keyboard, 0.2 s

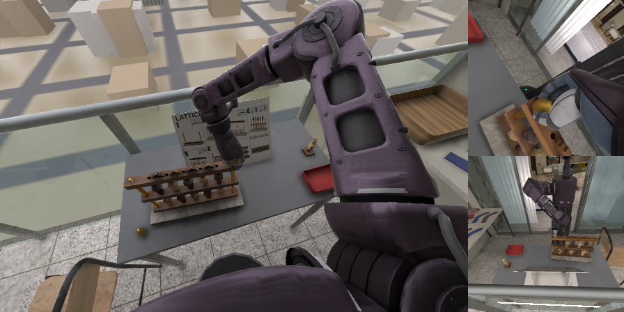R -5 443 303, -6 100 6, 60 8 -79, 19, tips 14 24 104, 20 55 104, 6 57 105, -8 36 47, -18 35 43. Base. Head -15 54. Camera 722, 0 81 58, 100 0 0

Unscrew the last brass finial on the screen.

> a1 r1 w1 q13 x15 thumb 2 7 -5 index 0 -4 -1 middle 0 -4 -2
